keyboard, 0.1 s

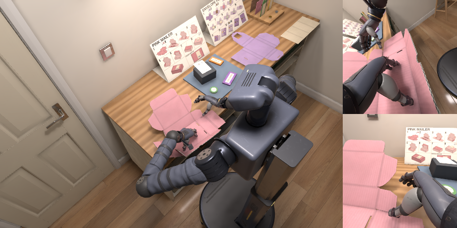R 43 1313 952, -65 75 -11, -43 -25 86, 84, tips 15 -3 124, 21 96 125, 4 96 126, -13 97 122, -27 96 107. L -33 1350 730, 2 100 0, -64 1 -77, 96, tips 18 10 123, 21 -106 124, 6 -113 124, -12 -107 121, -28 -105 102. Base. Camera 2184, -9 82 57, 99 11 0

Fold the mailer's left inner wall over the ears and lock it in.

L> a8 r1 w5 q1 middle -1 1 0
